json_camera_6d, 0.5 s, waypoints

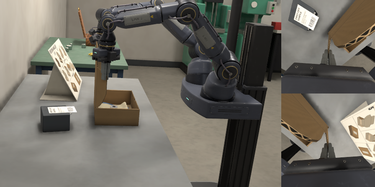R -200 -176 1802, -8 96 27, -88 -20 43, 2. L -148 -69 1458, -9 95 29, 71 -14 69, 2. Base. Camera 1392, 8 -96 -28
{"right": {"position": [-0.200, -0.176, 1.802], "rotation": [-0.466, 0.202, -0.862, -0.881, -0.197, 0.430], "gripper": 0.002}, "left": {"position": [-0.148, -0.069, 1.458], "rotation": [-0.695, -0.271, 0.666, 0.713, -0.142, 0.686], "gripper": 0.002}, "base": [0.000, 0.000, 0.000]}

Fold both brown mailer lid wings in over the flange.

{"right": {"position": [-0.180, -0.169, 1.783], "rotation": [-0.855, 0.066, -0.515, -0.511, -0.284, 0.812], "gripper": 0.000}, "left": {"position": [-0.133, -0.075, 1.483], "rotation": [-0.964, -0.159, 0.214, 0.250, -0.253, 0.935], "gripper": 0.000}, "base": [0.000, 0.000, 0.000]}
